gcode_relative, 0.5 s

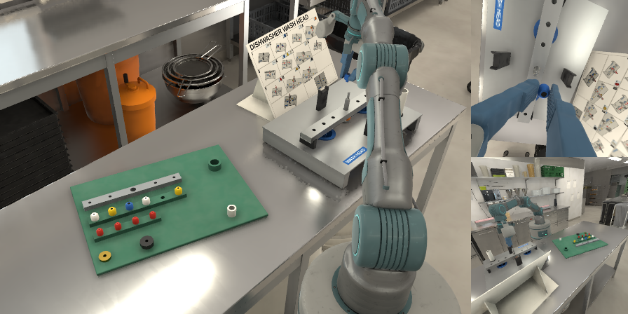R 698 -370 230, 10 3 -99, 94 33 10, 20. Base. Camera -416 544 1041, 69 -32 -64, -42 -91 1

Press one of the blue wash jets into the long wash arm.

G91 G1 X1.1 Y-4.2 Z-2.3 A0.2 B0.0 C0.0 S0.2
M100 (base) 28.5 -116.4 -0.1
